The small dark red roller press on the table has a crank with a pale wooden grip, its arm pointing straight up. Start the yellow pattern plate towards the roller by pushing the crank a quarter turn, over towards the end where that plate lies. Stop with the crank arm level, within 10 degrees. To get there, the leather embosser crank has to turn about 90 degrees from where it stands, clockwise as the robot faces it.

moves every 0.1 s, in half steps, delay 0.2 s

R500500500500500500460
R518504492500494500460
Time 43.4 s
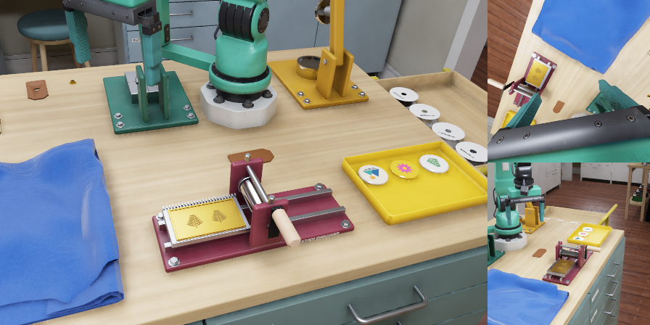C537 R461572394500600500411500546110

R543508480500482500460
R580516465500472500460
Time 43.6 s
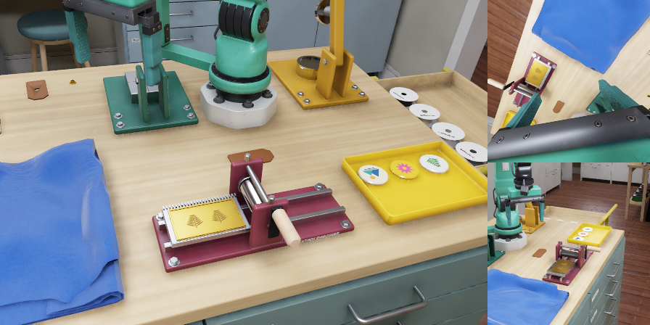C537 R462572394500600500411500545100

R608524453500466500460
R629530445500462500460
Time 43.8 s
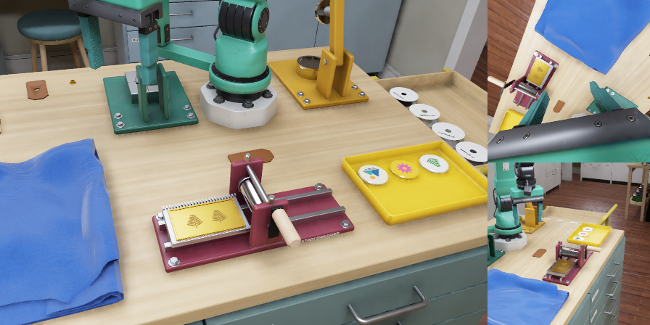C537 R466573392500600500408500540060

R638534441500462500461
R641538441500462500500
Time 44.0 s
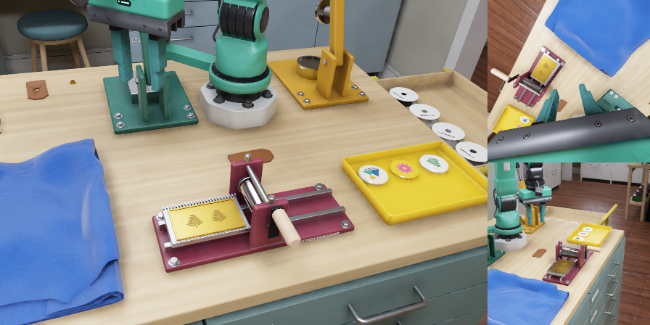C537 R475575388500600500405500531020

R644542441500462500500
R643546442500462500500
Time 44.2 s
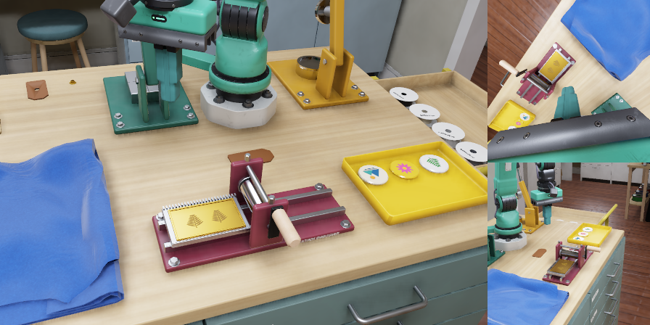C537 R486578383500600500402500521000

R641552441500462500500
R638558441500462500500
